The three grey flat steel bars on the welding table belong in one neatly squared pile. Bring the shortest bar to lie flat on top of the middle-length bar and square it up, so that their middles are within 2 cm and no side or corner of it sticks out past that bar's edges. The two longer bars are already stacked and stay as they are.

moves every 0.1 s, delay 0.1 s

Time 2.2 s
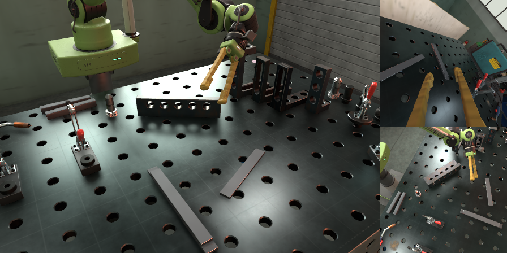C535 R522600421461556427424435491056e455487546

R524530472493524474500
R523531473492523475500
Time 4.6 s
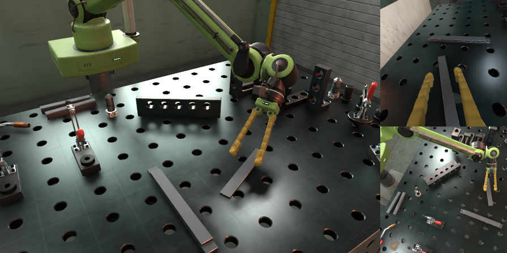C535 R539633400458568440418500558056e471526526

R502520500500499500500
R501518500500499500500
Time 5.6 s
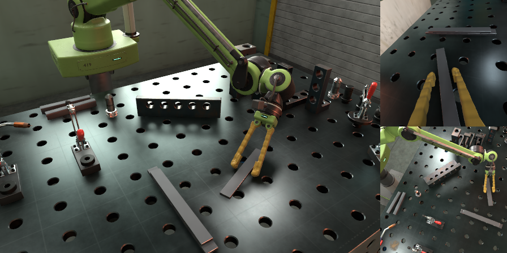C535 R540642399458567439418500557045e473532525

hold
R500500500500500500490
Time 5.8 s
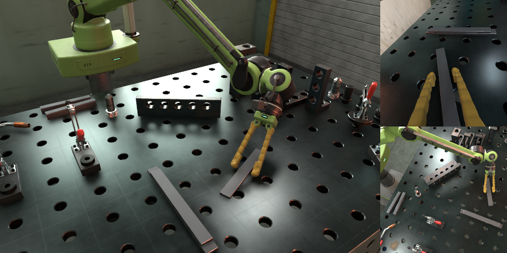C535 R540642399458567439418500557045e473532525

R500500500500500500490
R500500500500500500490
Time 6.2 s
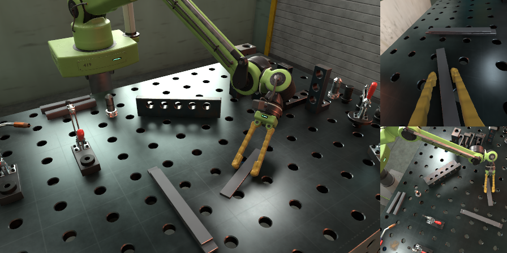C535 R540642399458567439418500557036e473533525

hold
hold
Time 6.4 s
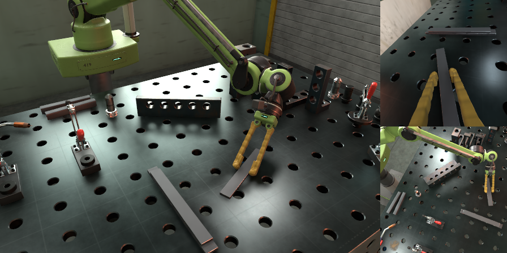C535 R540642400458567439418500557030e473532525

R500500500
hold
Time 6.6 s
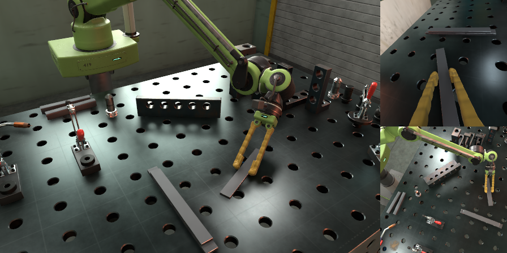C535 R540642400458567439418500557029e473532525

hold
R499495499
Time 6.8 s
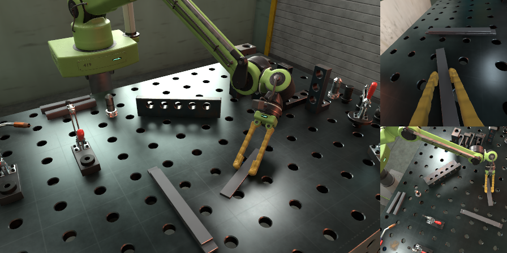C535 R540642400458567439418500557029e473532525

R497487498
R493480496500497500500
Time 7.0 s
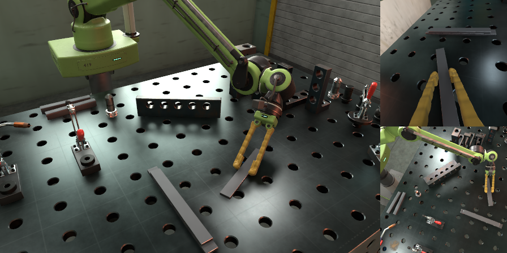C535 R539640399458567439418500557029e472531525

R490478495499491499500
R487481492499486499500
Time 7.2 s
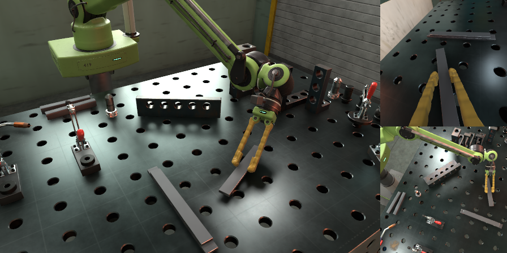C535 R538636398462567437414500552029e469525526

R484483490500484500500
R483486489500483501500
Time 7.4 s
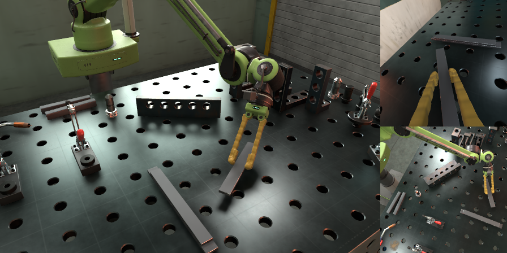C535 R534633395470567432409501541029e465517526

R482489489500482501500
R482491489500482500500
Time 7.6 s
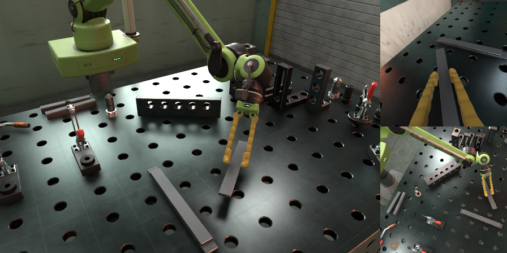C535 R530631393479567429404500528029e460511526

R482492489500482500500
R482493489500482500500
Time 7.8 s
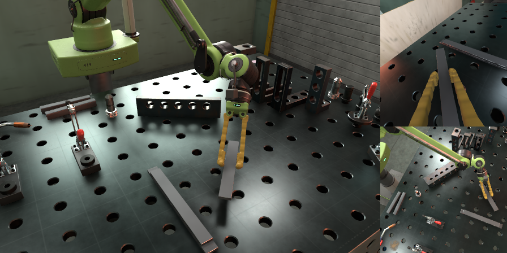C535 R527630390489567427401500514029e455506526

R481495489500482500500
R481496488500482500500
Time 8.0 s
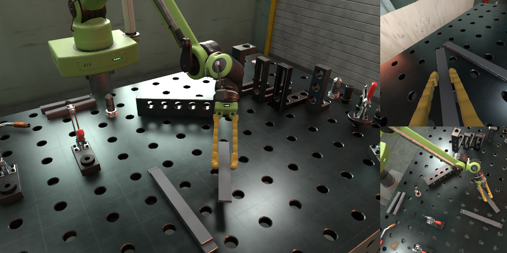C535 R523629387500567426400500500029e450502525

R480496488500482500500
R479497488500482500500
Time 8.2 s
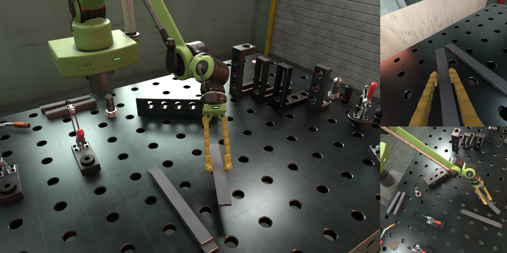C535 R519629384510567427401500487029e445499523

R477498487500482500500
R475500485500482500500
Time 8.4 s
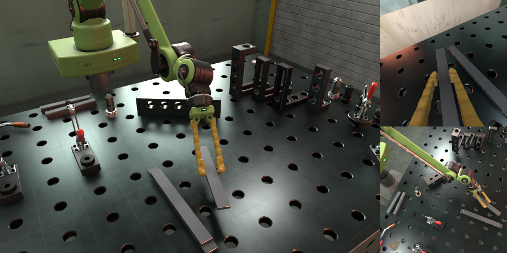C535 R514629381520567429404500473029e439498521

R471502483500482500500
R470504482500484500500
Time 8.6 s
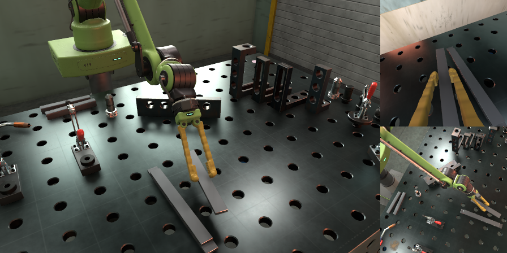C535 R508630377529567432408500460029e434497517

R471506483500489500500
R476507486500494501500
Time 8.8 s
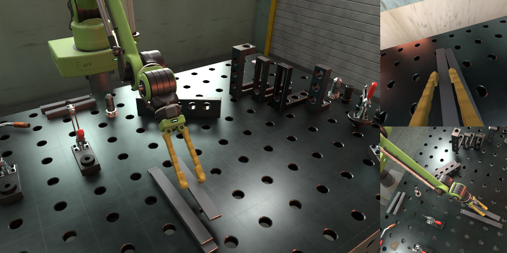C535 R502632373536567435412500452029e429499514

R483507491
R490505495
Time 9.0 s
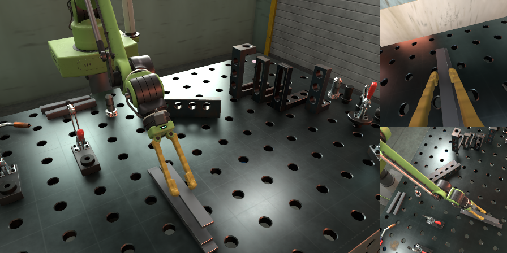C535 R498634371536568436413500450029e427500512

R495502498
R497499500
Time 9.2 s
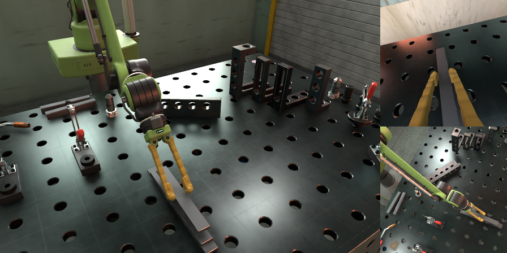C535 R497635370536568436413499450029e427501511

hold
hold
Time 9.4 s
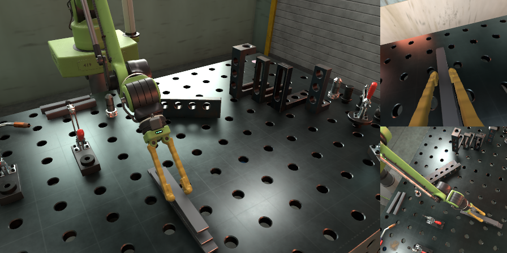C535 R497635370536568436413499451029e427501511

hold
R497502502499498499500
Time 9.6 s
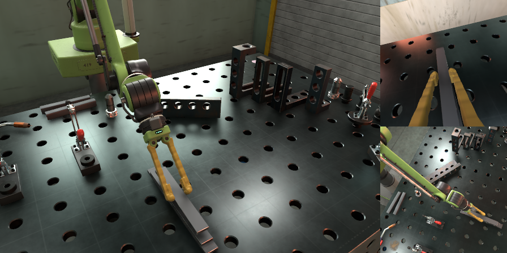C535 R497635370536568436413499451029e427501511

R495505502499497498500
R496504501499498498500
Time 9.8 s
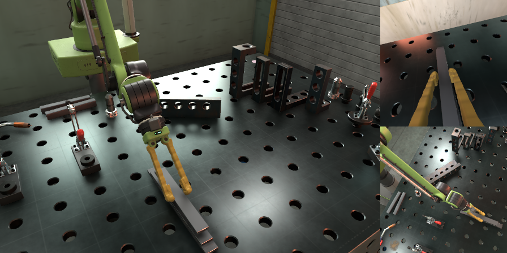C535 R496636370538567436414500449029e426502510

R499502501
R500501501
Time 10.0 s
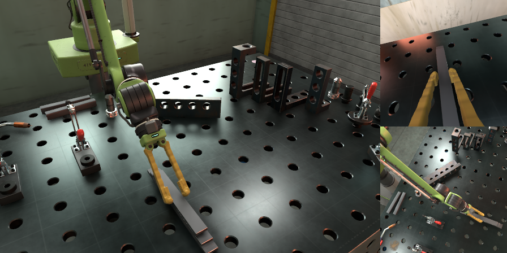C535 R495637370539566436415501448029e426502509

R499501501
hold
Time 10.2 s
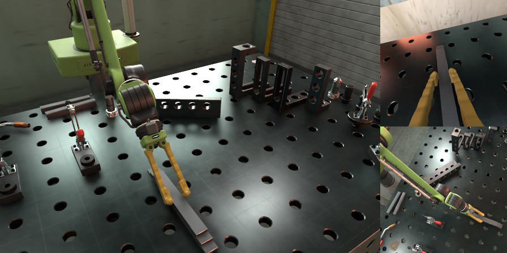C535 R495638370539566436415500448029e426503509

hold
hold
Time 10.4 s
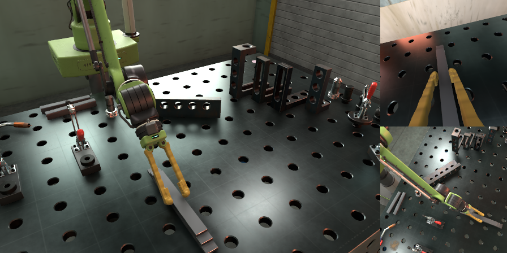C535 R495638370539566436415500448029e426503509

R500500500500500500527
hold
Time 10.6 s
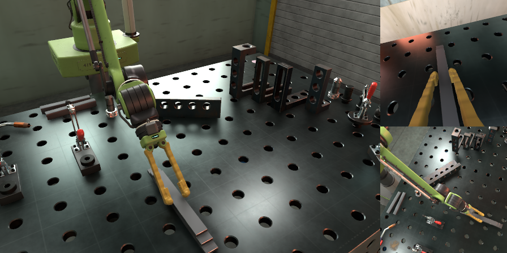C535 R495638370539566436415500448029e426503509

hold
hold
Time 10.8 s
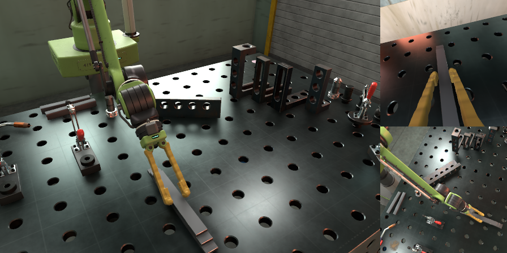C535 R495638370539566436415500448036e426503509

R499498501
hold
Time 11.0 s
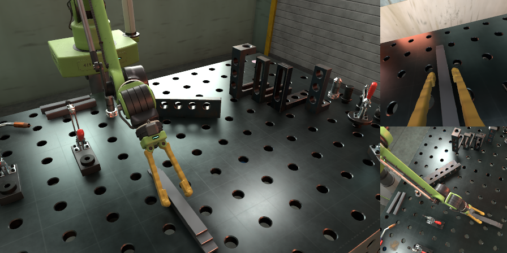C535 R495638370539566436415500448053e426503509

hold
R500498501
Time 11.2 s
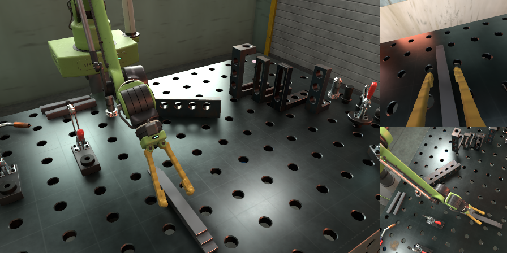C535 R495638370539566436415500448056e426503509

R500494501
R499487502
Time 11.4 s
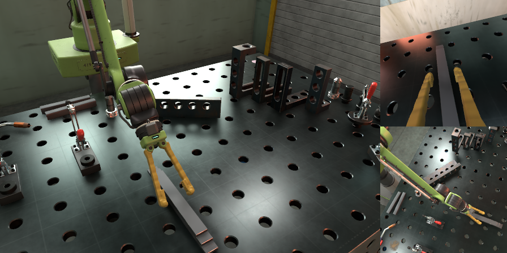C535 R495638370539566436415500448056e426503509

R498478504
R496471506
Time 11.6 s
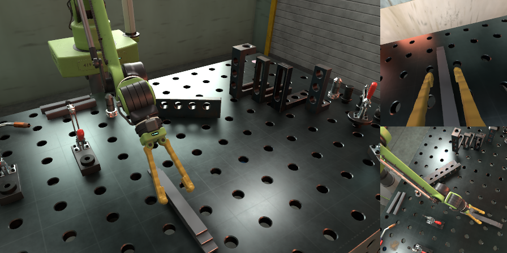C535 R495633371539566436415500448056e425500511

R494466510
R491464514
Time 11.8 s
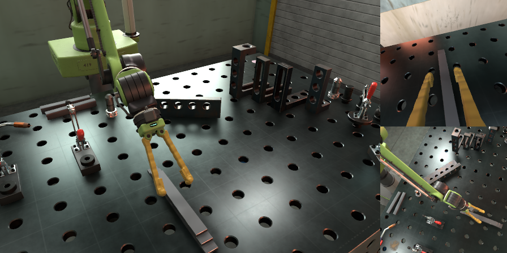C535 R494626373539566436415500448056e423494515

R490465517
R489468517
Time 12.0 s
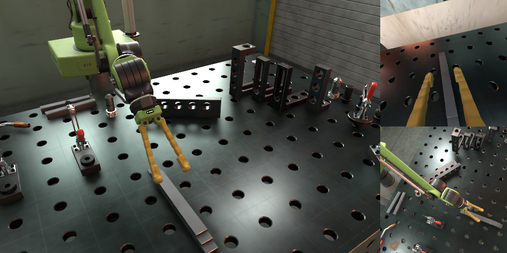C535 R492619376539566436414500448056e421488519

R490474515
R492481512
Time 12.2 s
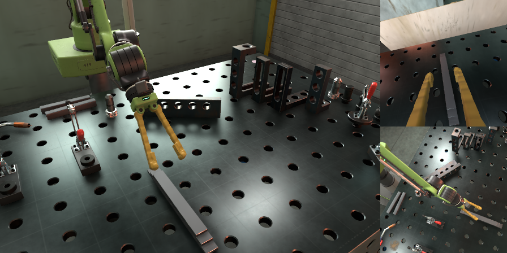C535 R490613379539566436414500448056e419483524

R495488508
hold
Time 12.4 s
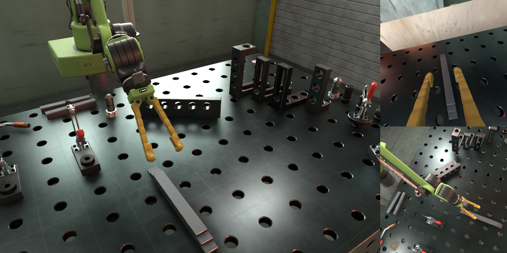C535 R489611381539566436414500448056e418481526

hold
hold
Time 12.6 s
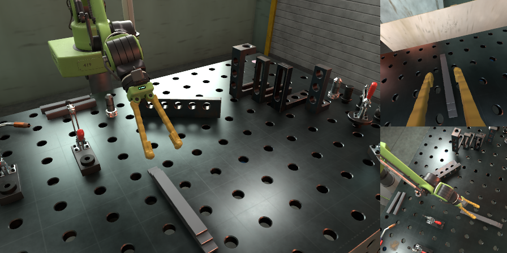C535 R489611381539566436414500448056e418481526

hold
hold
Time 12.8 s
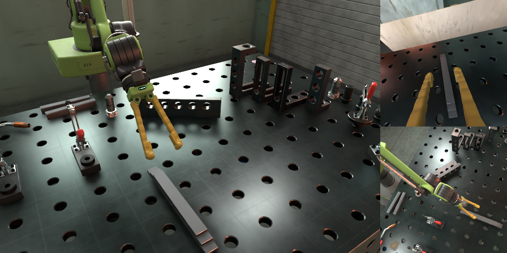C535 R489611381539566436414500448056e418481526

hold
hold
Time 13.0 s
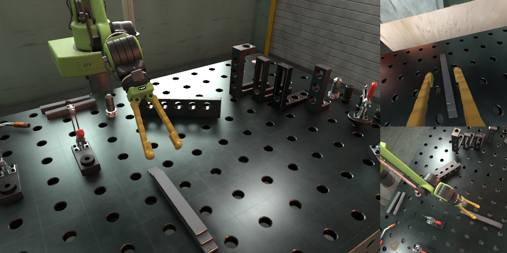C535 R489611381539566436414500448056e418481526

hold
hold
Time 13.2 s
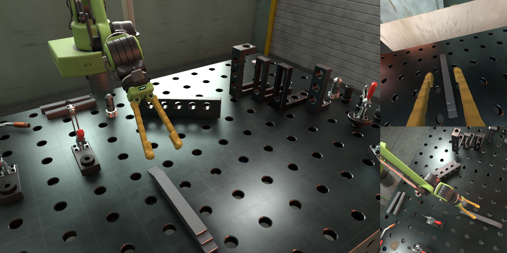C535 R489611381539566436414500448056e418481526

hold
hold
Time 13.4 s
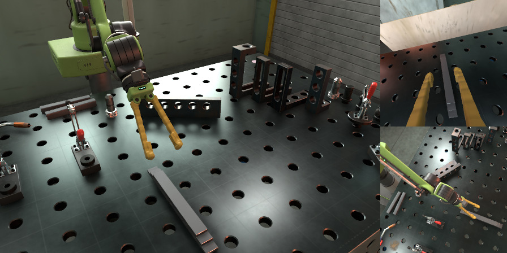C535 R489611381539566436415500448056e418481526

hold
hold
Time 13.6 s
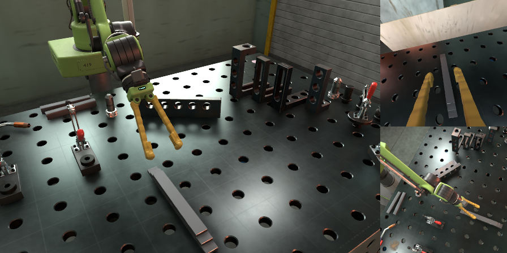C535 R489611381539566436414500448056e418481526

hold
hold
